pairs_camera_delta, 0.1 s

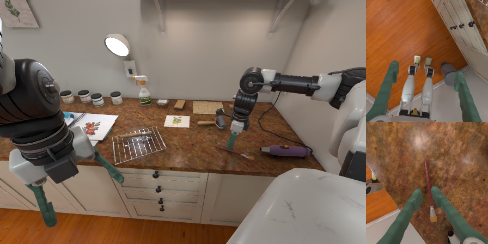R 236 109 746, -4 79 62, 39 -56 74, 21. L -211 162 336, 0 80 60, 75 -40 52, 124. Camera 596, 0 -80 -60

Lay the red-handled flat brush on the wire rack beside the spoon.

R: position x=-1 y=+16 z=+19 rotation rx=-0.7 ry=+2.0 rz=-0.7 grip=+3 | L: position x=+0 y=+0 z=+0
